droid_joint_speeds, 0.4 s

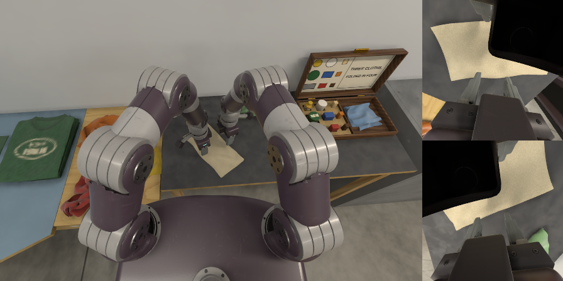R joints -16 44 35 75 3 27 -102, 470 -68 54, -1 2 -100, 90 43 0, 51. L joints -22 36 41 83 4 17 -46, 420 41 53, 3 -3 -100, -90 -43 -1, 51. Torso joints 831. Base. Head 0 60. Camera 10 0 830, 50 0 -87, 0 -100 0

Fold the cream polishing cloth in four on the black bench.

[-0.07, 0.18, -0.05, -0.17, -0.03, 0.05, -0.44, 0.46, -0.10, 0.06, 0.02, 0.03, -0.04, -0.11, 0.69, 0.41, 0.000, 0.000, 0.000, 0.000, 0.00, 0.00]
